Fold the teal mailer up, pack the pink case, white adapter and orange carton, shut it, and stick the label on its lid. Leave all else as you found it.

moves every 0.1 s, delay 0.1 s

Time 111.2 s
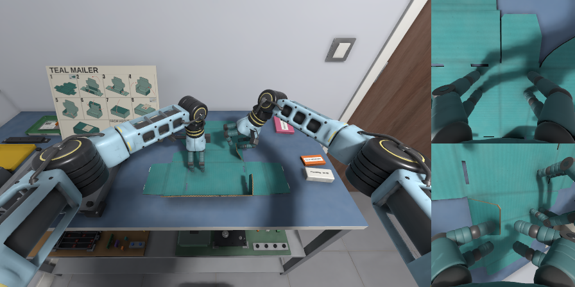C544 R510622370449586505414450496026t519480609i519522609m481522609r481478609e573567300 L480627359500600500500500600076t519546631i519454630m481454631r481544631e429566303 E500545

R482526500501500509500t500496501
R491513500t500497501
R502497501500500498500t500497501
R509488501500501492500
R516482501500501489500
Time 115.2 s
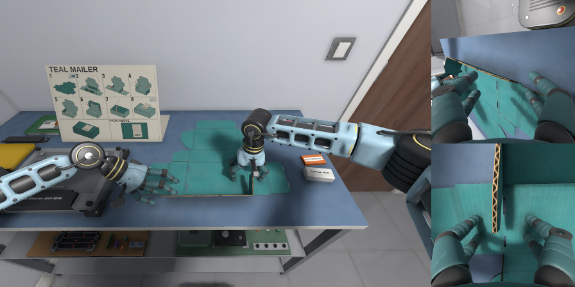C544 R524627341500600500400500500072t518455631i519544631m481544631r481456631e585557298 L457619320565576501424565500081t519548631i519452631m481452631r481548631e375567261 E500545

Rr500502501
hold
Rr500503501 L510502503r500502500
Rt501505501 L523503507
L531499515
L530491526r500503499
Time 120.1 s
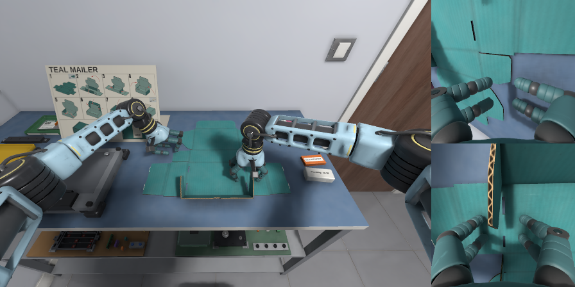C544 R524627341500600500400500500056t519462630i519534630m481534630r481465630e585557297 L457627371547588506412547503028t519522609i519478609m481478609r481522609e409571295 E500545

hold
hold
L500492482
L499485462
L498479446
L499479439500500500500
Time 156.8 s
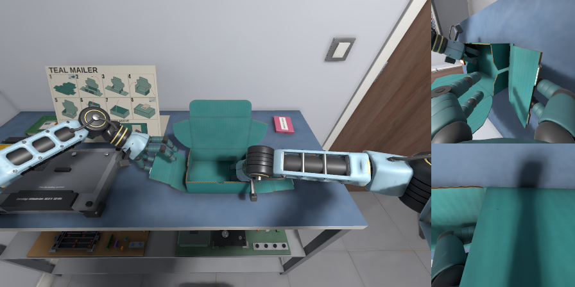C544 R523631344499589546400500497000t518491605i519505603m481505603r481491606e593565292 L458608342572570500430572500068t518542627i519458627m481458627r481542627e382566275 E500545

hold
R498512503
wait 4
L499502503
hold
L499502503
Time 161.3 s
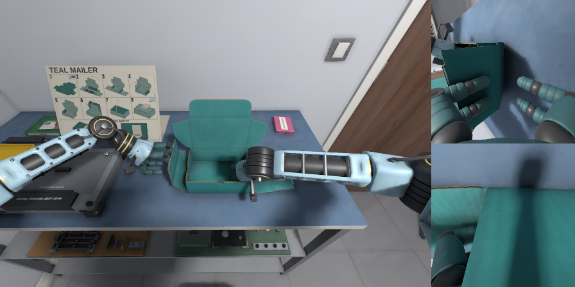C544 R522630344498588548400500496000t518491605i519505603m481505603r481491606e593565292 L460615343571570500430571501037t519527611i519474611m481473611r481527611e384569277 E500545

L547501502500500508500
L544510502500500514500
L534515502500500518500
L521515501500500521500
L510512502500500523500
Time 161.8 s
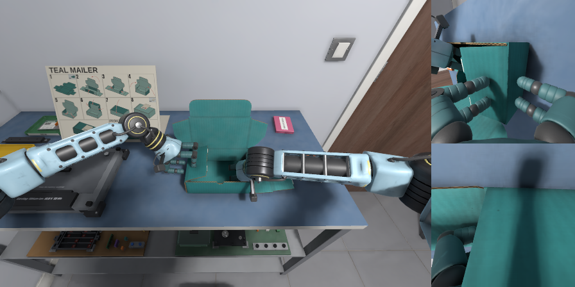C544 R522630344498588548400500496000t518491605i519505603m481505603r481491606e593565292 L478617343559581499419559501037t519527611i519474611m481474611r481527611e392567286 E500545

L504510502500500524500m500499501
L501511502500500524500i500499501
L500514502500500524500
L500516502500500524500
L500517502500500524500
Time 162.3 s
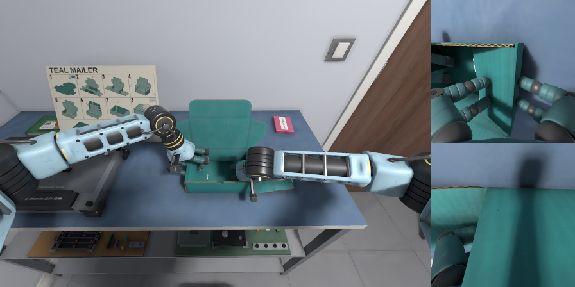C544 R522630344498588548400500496000t518491605i519505603m481505603r481491606e593565292 L479621343529596500404529501038t519527611i519473611m481473611r481527611e402562295 E500545

L499517502500500523500t500498499i500503499m500503499r500497499
L498515502500500520500t500496499i500505498m500506498r500495498
L497513502500500514500m500505498
L497510502500500508500t500497499r500495498
L497508502i500502500r500495499
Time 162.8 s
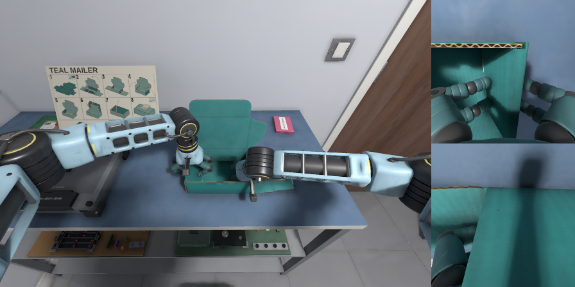C544 R522630344498588548400500496000t518491605i519505603m481505603r481491606e593565292 L478626343502600501400502501031t519524610i519477609m481477609r481524610e414559301 E500545

L497506502t500498499i500502500m500502500r500495499
L496505502t500497499i500503500m500502500
L496504501t500493497i500507497m500507497r500492496
L496503501t500493496i500508496m500507496r500491495
L496501502t500494497i500508496m500508496r500491496
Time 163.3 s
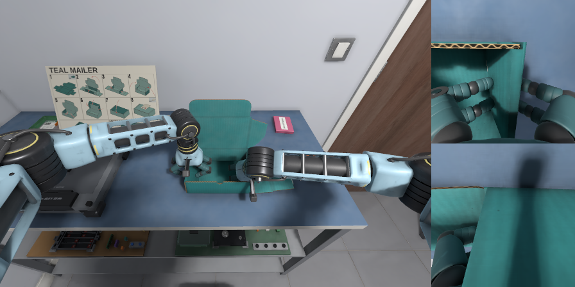C544 R522630344498588548400500496000t518491605i519505603m481505603r481491606e593565292 L476627343500600501400500501022t519519608i519482608m481482608r481519607e414559301 E500545

L496499502t500495498i500508497m500507497r500492497
R498513503 L496497502t500495498i500507497m500506497r500492497
L496497501t500495498i500508496m500507497
L496497501r500492496
L496497501i500509495m500508496
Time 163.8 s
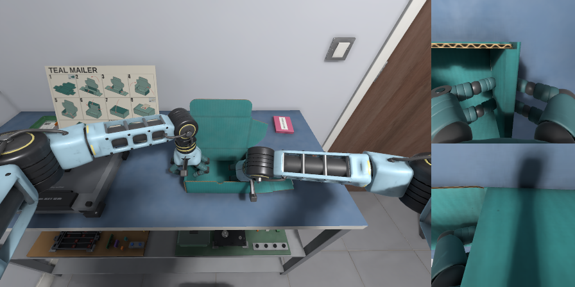C544 R522630344498588548400500496000t518492604i519505603m481505603r481491606e593565292 L475627343500600501400500501017t519516607i519484608m481484607r481516607e413559300 E500545

Lt500495497i500509494m500509495r500491495
Li500510493m500509494
Li500511493m500510494r500491494
L496500502t500495496i500512492m500510493
Lm500511493r500490493
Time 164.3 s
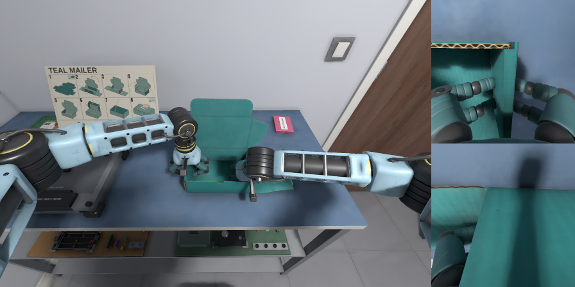C544 R522630344498588548400500496000t518492604i519505603m481505603r481491606e592565292 L475626342500600501400500501016t519515607i519484608m481484608r481515607e412558300 E500545

Lt500494496i500512491m500511492
Li500513491m500512492r500489493
L496502501i500513490r500489492
L497504501t500494496i500513491m500512492r500489492
L498504501t500495496r500490492
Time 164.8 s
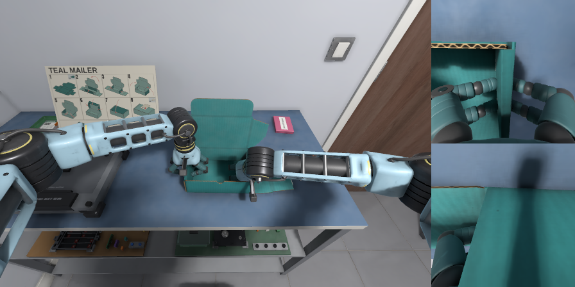C544 R522630344498588548400500496000t518492604i519505603m481505603r481491606e592565292 L474626343500600501400500501009t519513606i519488606m481488606r481513606e412559300 E500545

Lt500494496i500510494m500509495r500489493
Lt500492495i500511494m500510495r500487492
Lt500491495r500486492
Li500512492m500511493r500486491
Lt500492494i500512491r500486489
R498511503t500504497i500494495m500494495r500510492 Lt500491493i500513490m500512491r500485488
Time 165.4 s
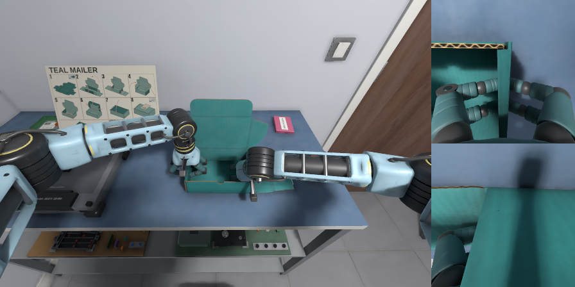C544 R522630344498588548400500496000t518492604i519505603m481505603r481491606e593565292 L474627343500600501400500500003t519510606i519491606m481491606r481510607e412559300 E500545

R500508502t500499500i500500499m500499500r500500501 Li500513489m500513490r500485487
R501505501t500498500i500502500m500502500r500498500 Li500514489r500484487
R503502500t500496500i500504500m500504500r500496500
R506498500t500498500i500501501m500501500r500499500 Lt500490492i500515488m500514489r500484486
R509494500t500496500i500502501m500503500r500497500
R511485499499500502500t500487502i500512503m500513503r500489501 Lt500490491i500515487m500515488r500483485
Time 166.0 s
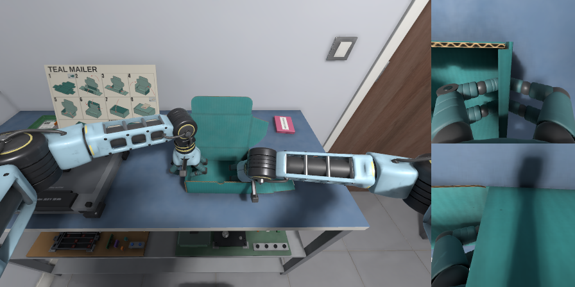C544 R524630343498587549400500496002t518489605i519508603m481508604r481488607e594565290 L475627342500600500400500501003t519510606i519491606m481491606r481510606e413559298 E500545

R512474498493500505500t500473512i500525514m500526514r500477512
R511464497488499508500t500473520i500530522m500530522r500477518
R511459497484499510500t500482517
R511457498482498512500i500514511m500514511r500488510
R512458497481498513500t500498503
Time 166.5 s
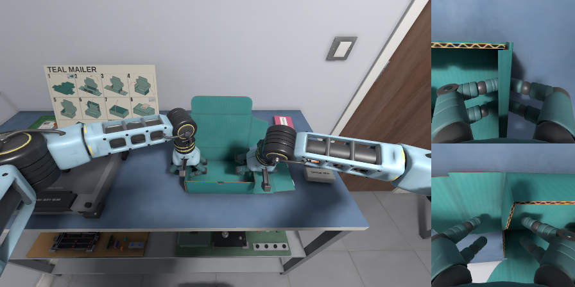C544 R529616342489593534401489496063t518459626i519539625m481539625r481462624e601559285 L475627341500600500400500501003t519510606i519491606m481491606r481510606e412559298 E500545

R513463497481498515500 L498500499
R515471496483497517500 L495500499
R518480496485497518500 L492500499
R520486495487498519500 L490501500
R523491494488498520500 L489501500
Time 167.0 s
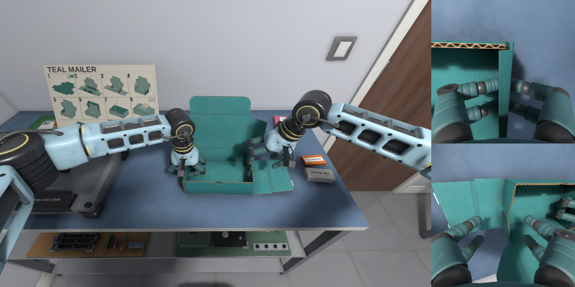C544 R534606340468594513405468498067t518458627i519541627m481542627r481458627e606557280 L473627342500600500400500501003t519510606i519491606m481491606r481510606e411558298 E500545

R526496492489498520500 L488500500
R532503489492498521500 L488500499
R540512485496499522500 L487500499
R540520484499500521500 L489500499
R533525486500500518500
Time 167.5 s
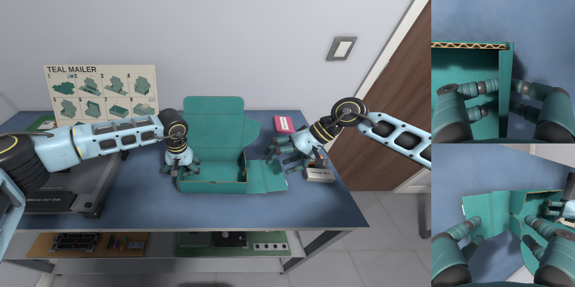C544 R546606336441581501419441501066t518458627i519541627m481542627r481458627e614560269 L468627342501600500400501501003t519510606i519492606m481491606r481510607e408558296 E500545

R521522490500500513500
R510514495 Lr500483484
hold
hold
R499500498
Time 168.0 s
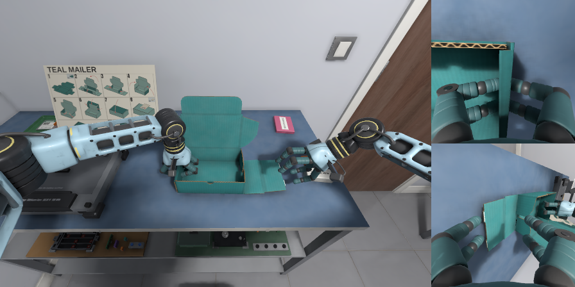C544 R553612333430572501429430501066t518458627i519541627m481542627r481458627e618562261 L467627342500600500400500501003t519510606i519492606m481491606r481510606e407558296 E500545

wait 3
L499499498
R498499498 L499499497
hold
R498499498
L500499498
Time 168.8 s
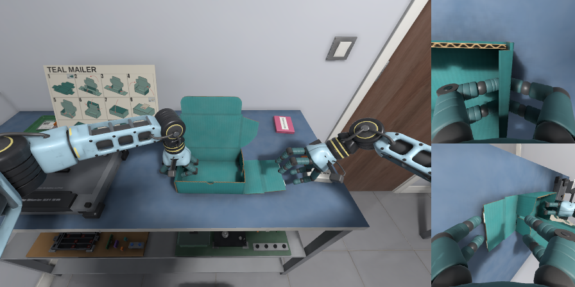C544 R553613333430572501428430501066t518458627i519541627m481542627r481458627e618562261 L467627342500600500400500501003t519510606i519491606m481491606r481510606e407558296 E500545

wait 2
R499501498
R496509496500501502500 L499503499
R493519493500501503500 L499507499500501500500
R490524494500501503500 L500510500i500515488r500483483
R487523497 L500511500
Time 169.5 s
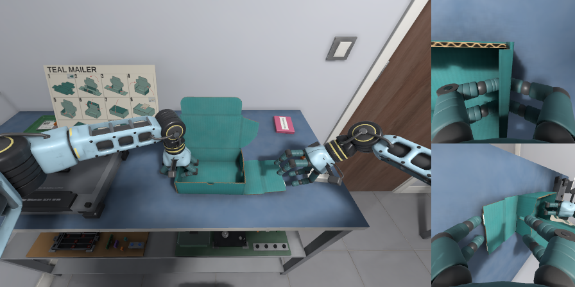C544 R552615332429571501429429501066t518458627i519541627m481542627r481458627e618563260 L467628341500600500400500501003t519510606i519492606m481491606r481510606e407559296 E500545

R481515501e495505509 L500511500
R474508504e494502512 L499511500i500515486m500515486r500483485
R474502507e493502514
R479499510 L500510500
R488496514 L503510500
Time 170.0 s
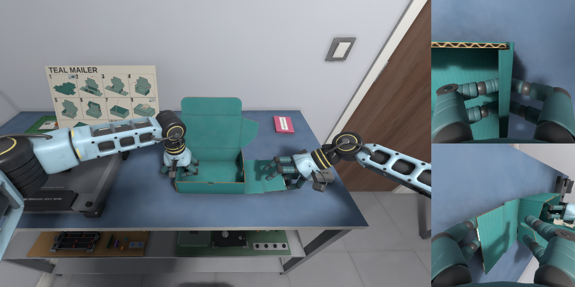C544 R544621333428569502431428502067t518458627i519541627m481542627r481458627e616565265 L467628343501600501400501501002t519510605i519492604m481492604r481510605e407559297 E500545

R494495516 L506510499
R498495518 L507510499
R500493518
R497484513 L506510499
R493473507
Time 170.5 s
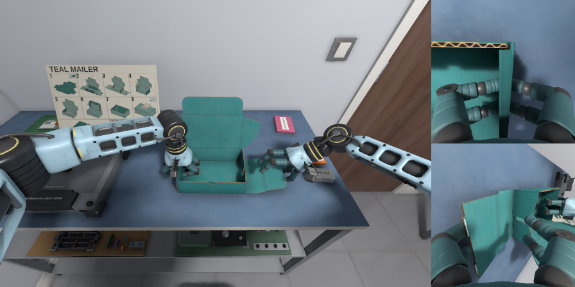C544 R541619339428570501430428502067t518458627i519541627m481542627r481458627e613566271 L469628343501600501400501501002t519511605i519492604m481492604r481510605e409559297 E500545

R486466502
R481464500
R476466500
R472469501500500501500
R468473501
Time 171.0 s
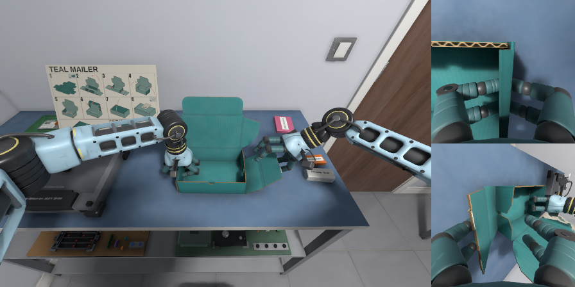C544 R535606341428570502430428502067t518458627i519541627m481542627r481458627e612563273 L469628343501600501400501501002t519511605i519492604m481492604r481510605e409559297 E500545

R465478501t501501499
R462483501r500501500
R460489501
R460497502t500501500
R461505502
